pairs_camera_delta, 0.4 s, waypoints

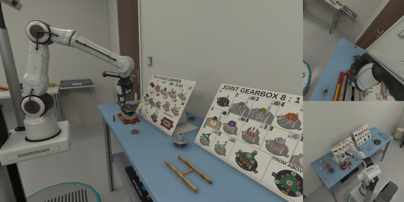R -194 16 1072, 0 97 25, -20 -25 95, 14, tips 20 51 176, 34 87 177, 9 86 178, -15 60 80, -31 60 73. Base. Camera 387, -1 -96 -26

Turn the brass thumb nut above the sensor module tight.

position x=-1 y=+1 z=+0 rotation rx=+0.2 ry=+8.4 rz=+2.1 grip=-14 thumb thumb_x=+6 thumb_y=+28 thumb_z=-10 index index_x=-2 index_y=-11 index_z=-3 middle middle_x=-1 middle_y=-13 middle_z=-5 ring ring_x=+0 ring_y=+2 ring_z=-1 little little_x=+1 little_y=-1 little_z=+1 | base forward=+0 left=+0 turn_left=+0.0
